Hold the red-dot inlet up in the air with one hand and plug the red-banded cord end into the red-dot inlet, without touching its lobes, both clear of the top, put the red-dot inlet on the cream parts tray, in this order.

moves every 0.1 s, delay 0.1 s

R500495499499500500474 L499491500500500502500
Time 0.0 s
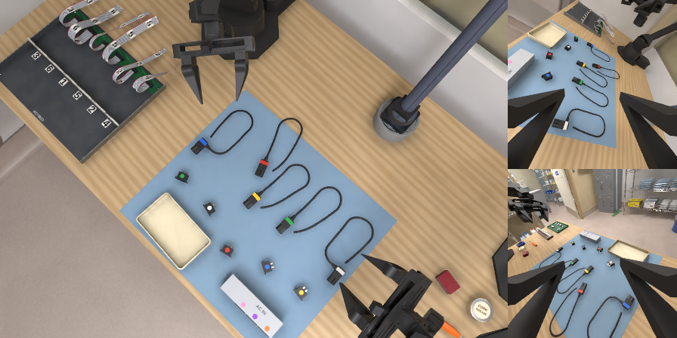C574 R483683335508546412401514498066 L544698260453561565554462575066

R501498493498501499500
R503503482498501498500
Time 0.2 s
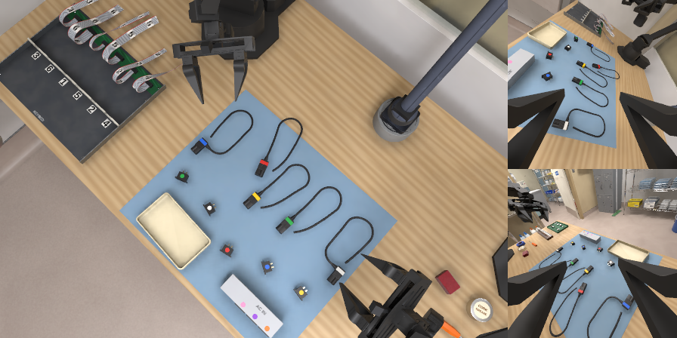C574 R483683335508546412401514498057 L544698260453561565554462575066

R505511468498503497500
R507519455498505496500
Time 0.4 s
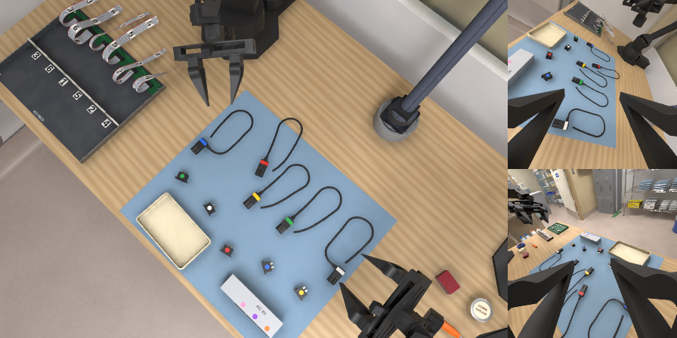C574 R483684333508545411401515498040 L544698260454561565554462575066

R507521452499507497500
R506519457501507498500
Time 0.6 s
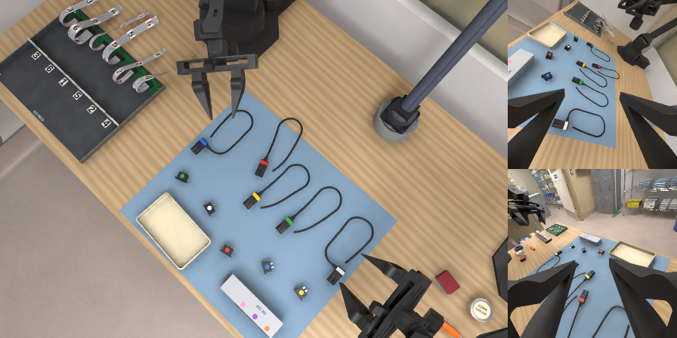C574 R484687326507544411401516500040 L544698260454561565554462575066

R505517463502507499500
R504514467502507500500
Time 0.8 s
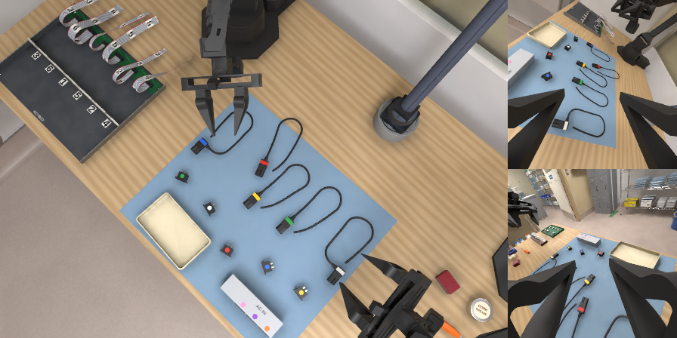C574 R485691320504545411402517504040 L544698260454561565554462575066

R504513468502507500500
R505518461505510501500
